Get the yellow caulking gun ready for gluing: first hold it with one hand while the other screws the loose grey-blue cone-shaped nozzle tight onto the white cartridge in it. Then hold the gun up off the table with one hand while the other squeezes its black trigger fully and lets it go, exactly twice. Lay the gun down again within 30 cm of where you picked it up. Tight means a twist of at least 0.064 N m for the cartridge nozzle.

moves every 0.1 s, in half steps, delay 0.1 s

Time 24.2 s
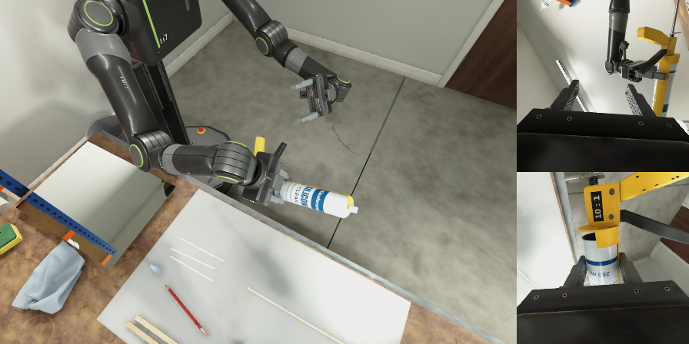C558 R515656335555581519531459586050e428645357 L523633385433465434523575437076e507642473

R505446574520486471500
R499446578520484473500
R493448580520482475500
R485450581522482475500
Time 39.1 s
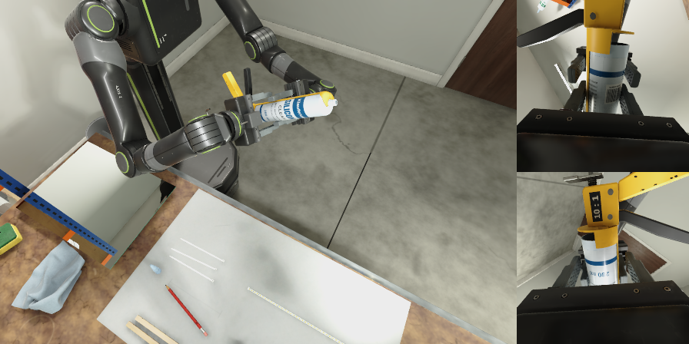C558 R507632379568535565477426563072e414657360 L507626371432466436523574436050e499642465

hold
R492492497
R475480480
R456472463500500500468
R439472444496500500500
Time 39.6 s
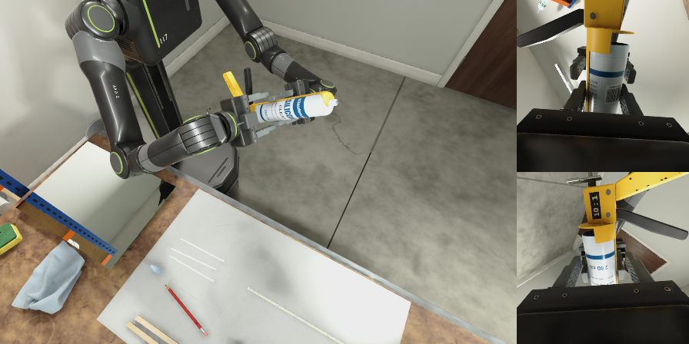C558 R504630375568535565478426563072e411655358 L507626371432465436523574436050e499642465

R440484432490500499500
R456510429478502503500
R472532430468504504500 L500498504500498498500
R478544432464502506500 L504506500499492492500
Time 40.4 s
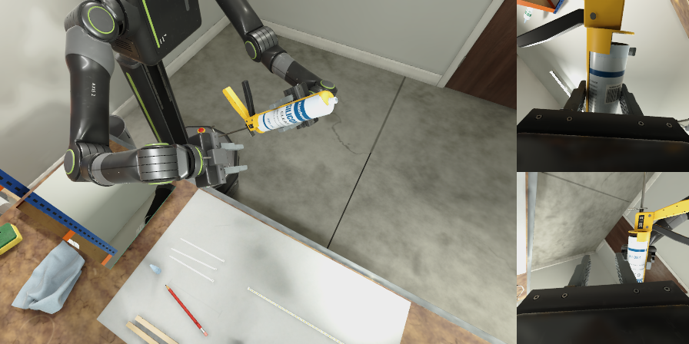C558 R487642342564563544483456588040e392641346 L510631368435474428543565437050e499642465

R452548435465496514500 L513524491496480474500
R448548437467494518500 L515524491494482474500
R444548436471492518500 L515526491494482474500
R438550438471490520500 L516526493496482474500
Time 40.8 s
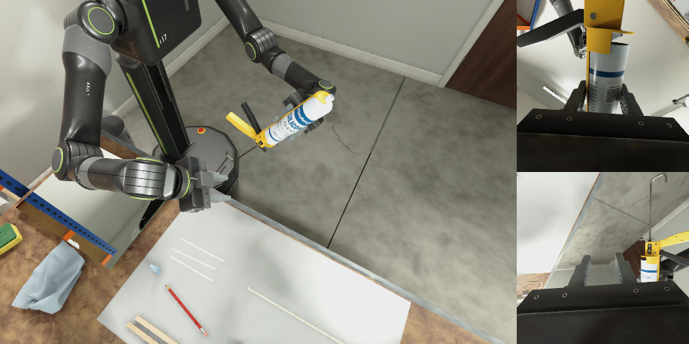C558 R477651329555577531483475595040e388639345 L513637365441483421563552442050e499643466

R432552440473490522500 L516524495496482474500
R427552443475490522500 L516522497496484472500
R423550445475488522500 L516522497496484470500
R419550447476486525500 L518524497496486470500
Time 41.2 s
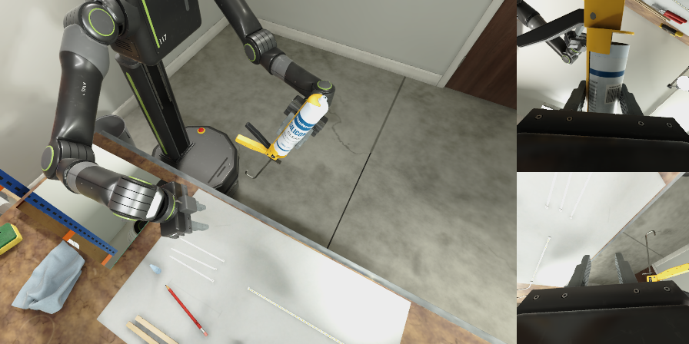C558 R460665313538591516476492597040e382637345 L518644363450494413582530451050e498646468

R417552451480486527500 L520524497496486472500
R415552453482486529500 L520522499498486470500
R413550454484486527500 L520524501498488470500
R410548460486486527500 L520522501496488470500
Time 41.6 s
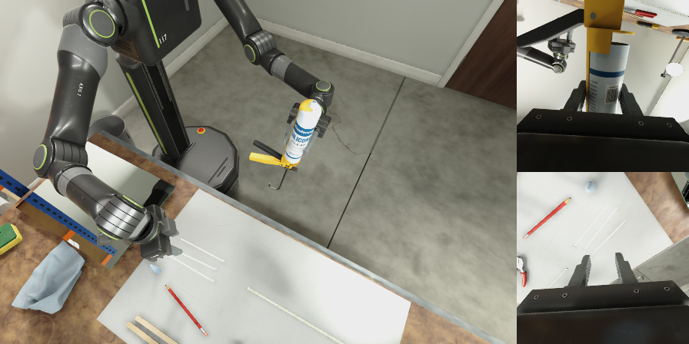C558 R442677302517598507466499594040e377638345 L523651361459503409591507459050e498647468

R416544465488488527500 L520520501498488470500
R434534474491490521500 L520520503500490468500
R457522485493492514500 L522522505498490468500
R480508495 L524524506498490468500
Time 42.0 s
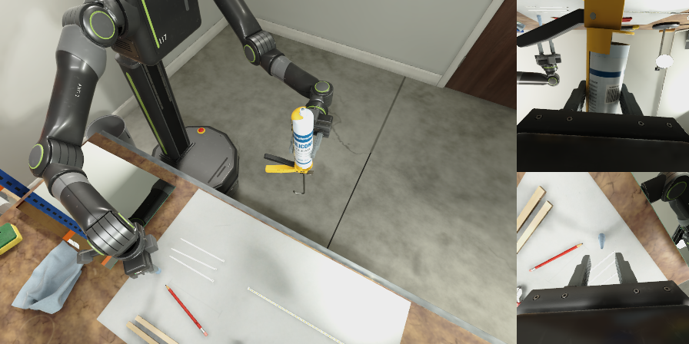C558 R427685295501600501458499591040e374639346 L528657361469511406593483467050e498648469

R494498502500500502500 L522522505500490468500
L522520507500492468500
L522520507500492468500
L524520508500492466500
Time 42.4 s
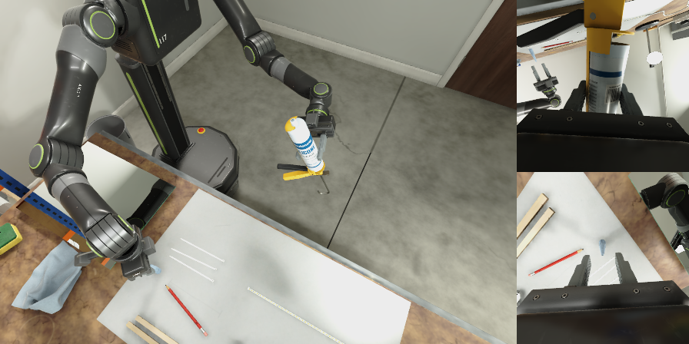C558 R427685295500600501458499591040e375639346 L533663361477517404588462472050e498649470

L522520507502494466500
L521522509502494468500
L521518509502494470500
L515512509502496476500
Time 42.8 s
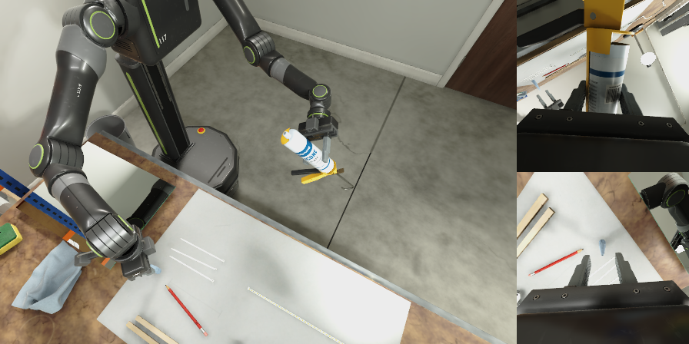C558 R427685295500600501458499591040e375639346 L540669362489524404575439476050e497650471

L509504509501496484500
hold
L498494506498500498500
R498498504
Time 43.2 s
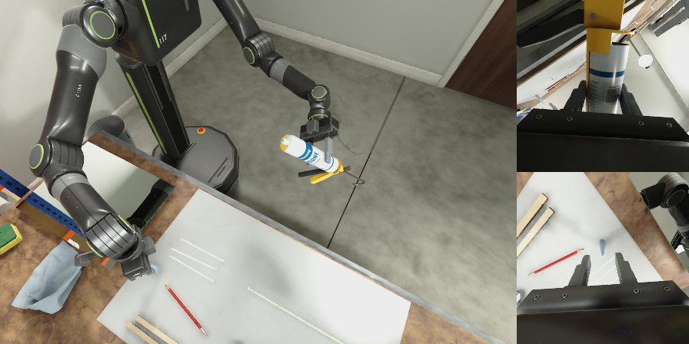C558 R427685295500600501458499591040e375639346 L541671362492525404571434477050e497651471

hold
L496492504
hold
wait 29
R498516504498500500500
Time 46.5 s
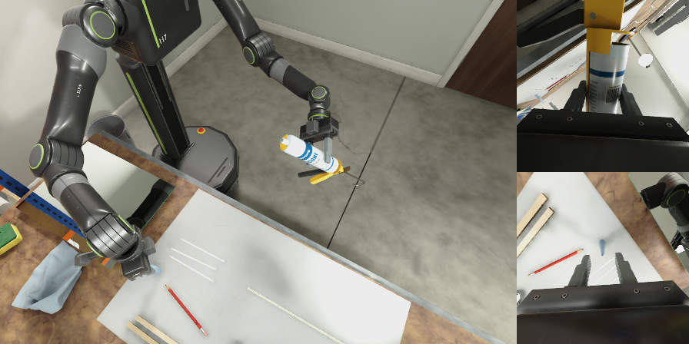C558 R427686295500600501458499591040e375639346 L541671362492525404571433477050e497651471

R498538502
R498552502498500500500
R500554502
R498546502498500500500
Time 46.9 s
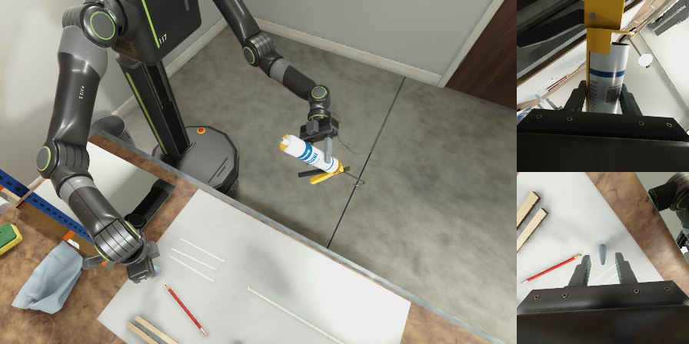C558 R427695295500600500458500591040e376643348 L541671362492525404571434477050e497651471

R498534504
R498524504
R500516504
hold
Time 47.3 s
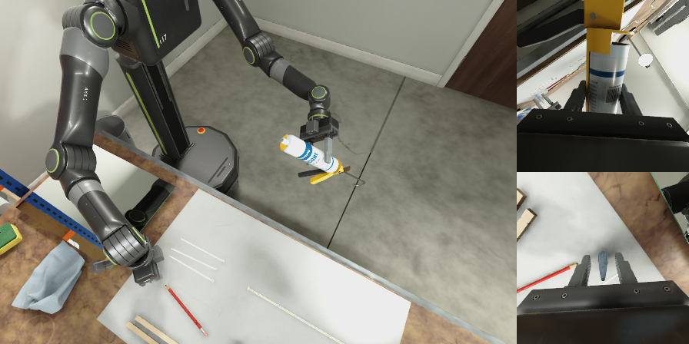C558 R427703295500600500458500591040e378648351 L541671362492525404571433477050e497651471

R498498502
R498496502498500500471
hold
hold
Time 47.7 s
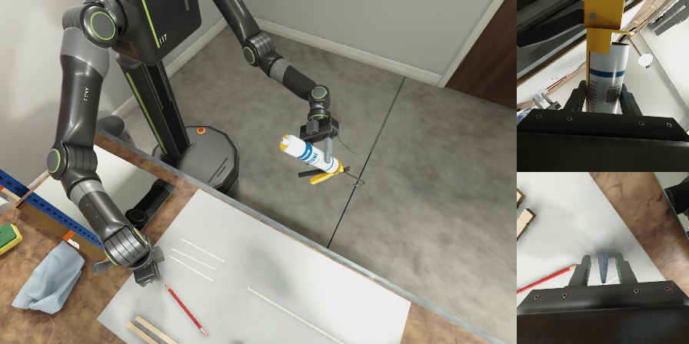C558 R427703295500600499458500591040e378648351 L541671362492525404571433477050e497651471

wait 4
R498498504500500500493
hold
hold
hold
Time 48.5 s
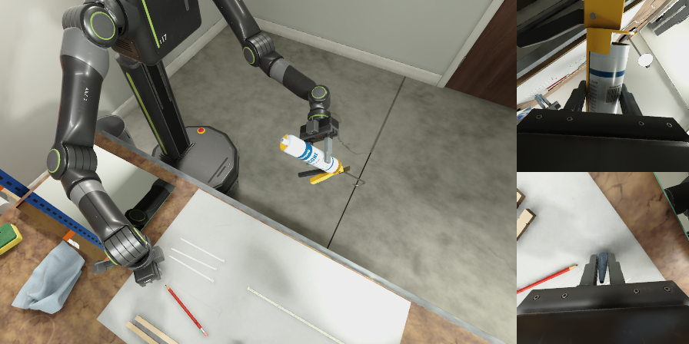C558 R427703295500600499458500591016e378648351 L541671362492525404571433477050e497651471

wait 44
R500468504
R504438504500498498500
R519422511498486496500
R539422520499474492500
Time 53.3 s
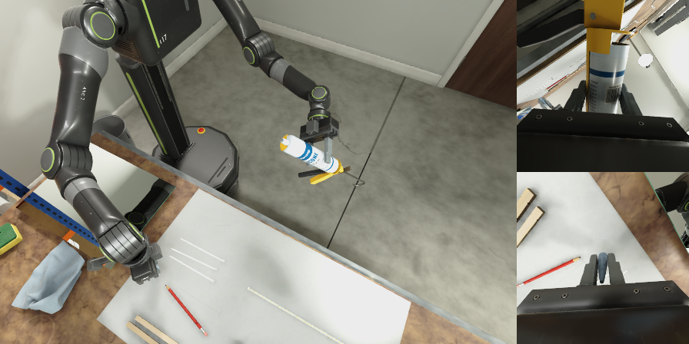C558 R429693295501600499454501589016e376644348 L541671362492525404571433477050e497651471

R553434523499468490500
R558448526497466488500
R558458528497464488500
R556458528497464488500
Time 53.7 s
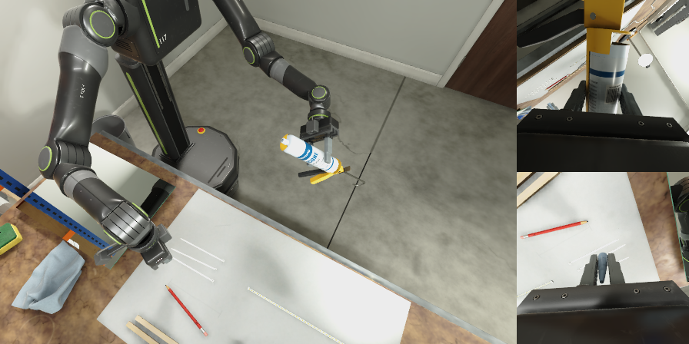C558 R440682300509600498436507576016e378642347 L541671362492525404571434477050e497651471

R554458527495464488500
R554460529495464488500
R554460531495464488500
R552460531493464490500
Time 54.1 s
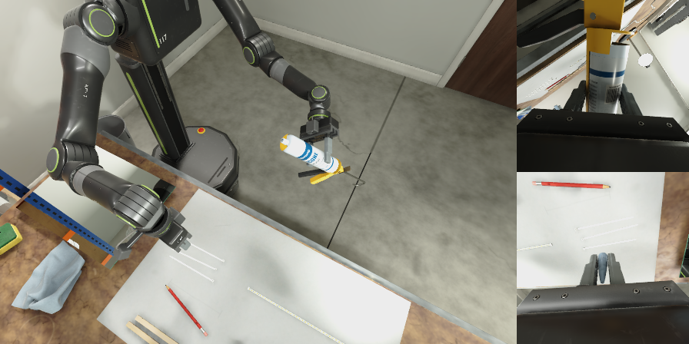C558 R453673306519598499417517553016e385641346 L541671362492525404571433477050e497651471

R552460531493464488500
R550462533493466488500
R548462533491466487500
R546462535491466487500
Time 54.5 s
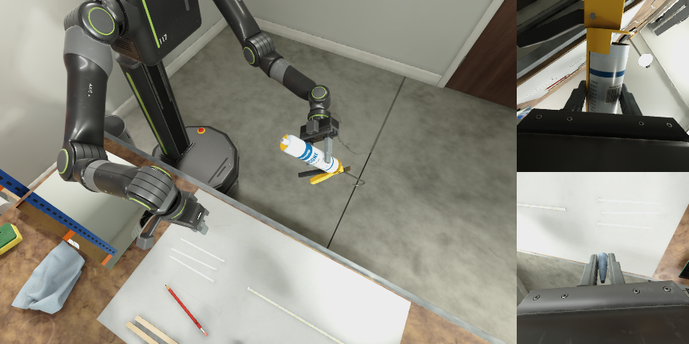C558 R465665313528596499408527527016e391642346 L541671362492525404571434477050e497651471

R546464535491466487500
R546464535491466487500
R544466537489466487500
R542466539489466487500
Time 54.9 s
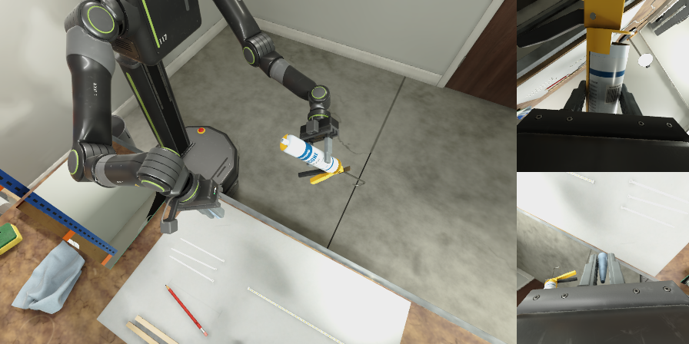C558 R475658320537593500407537500016e397642347 L541671362492525404571434477050e497651471

R542466539489466487500
R540468539487466487500
R538468538487466487500
R536470540487468487500
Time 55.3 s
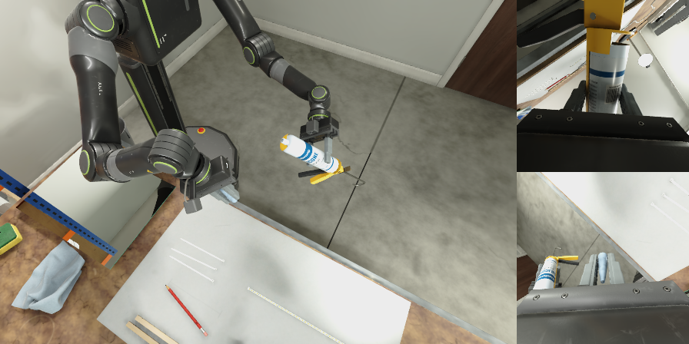C558 R484652327544590502413543476016e401643347 L541671362492525404571434477050e497651471

R534470540485468487500
R533470542485468487500
R533470542485468487500
R531472542485468487500
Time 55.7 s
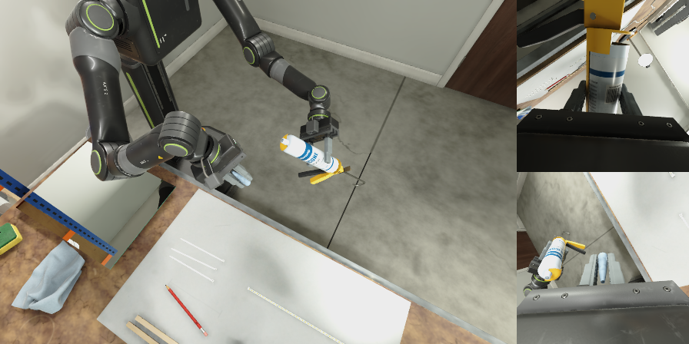C558 R491646335552585504427547451016e407644349 L541671362492525404571433477050e497651471

R529474544485468485500
R527474544483468485500
R523474544483470485500
R523474544483470487500
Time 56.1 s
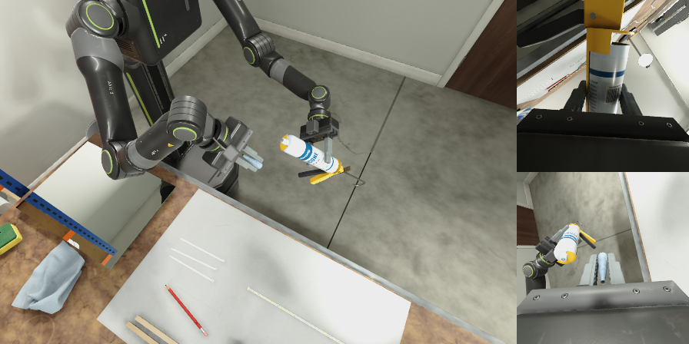C558 R498641344559580507447546429016e412645351 L541671362492525404571434477050e497651471

R523474546481470487500
R521476545481470485500
R519476545481470485500
R517476543483472485500
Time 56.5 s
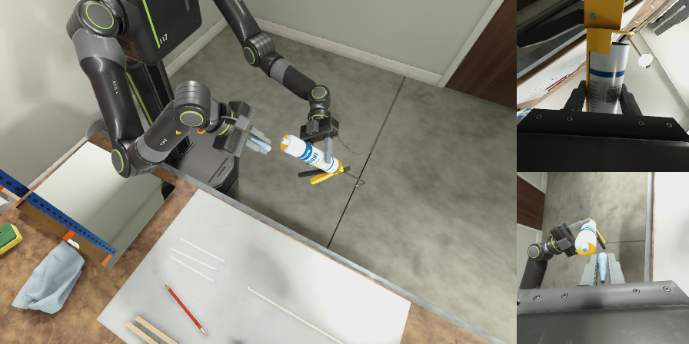C558 R504635354566574511473538412016e418648355 L541671362492525404571434477050e497651471

R514480537485478487500
R508486529489484491500
R503492516494492496500
R500496506
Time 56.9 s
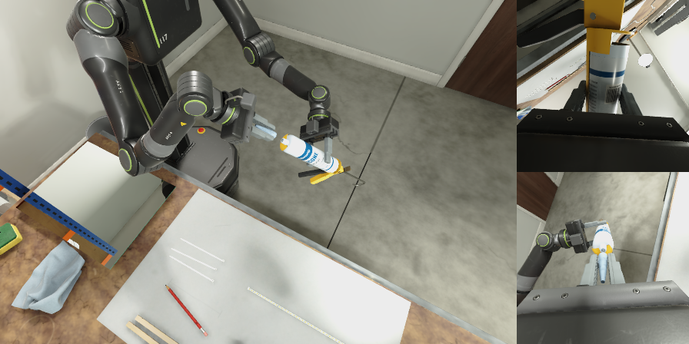C558 R506632360570571514486532406016e420649356 L541671362492525404571434477050e497651471

hold
hold
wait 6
R506508504
R514518507
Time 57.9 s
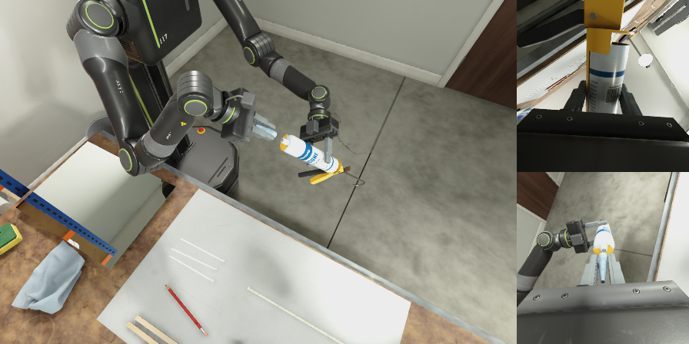C558 R507633360570570514486532406016e420649356 L541671362492525404571433477050e497651471

R518520507 L498494506
R516516505
R510512507
R506506504
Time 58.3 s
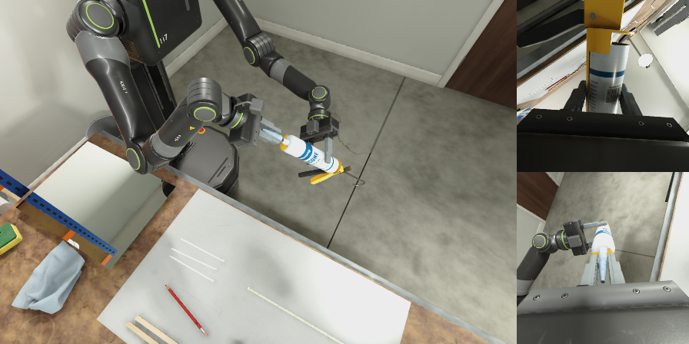C558 R511638360570570514486532406016e423652361 L542671362492525404571434477050e497651471

R504504504
R506504504
R506506506
R506504506
